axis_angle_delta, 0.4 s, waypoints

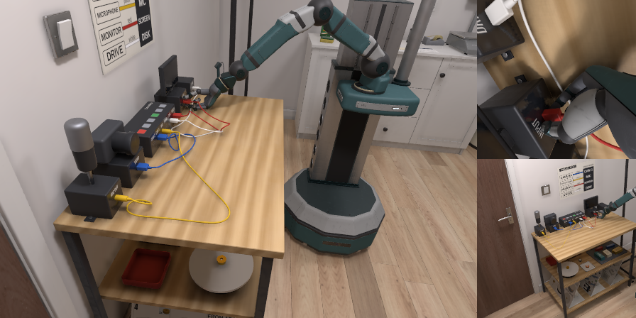R 275 -738 38, 38 -92 -6, -13 1 -99, 7, tips 14 30 124, 15 62 124, 6 42 72. Base. Camera 1381 -428 525, -83 -7 -55, -11 99 5

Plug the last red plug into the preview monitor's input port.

position: -1.3 1.1 0.5; rotation: -0.83 -0.56 -0.02 0.2; gripper: 1.8; thumb: 0.2 -0.4 0.1; index: -0.1 1.1 0.2; middle: 0.0 0.2 0.6
base: 0.0 0.0 0.0
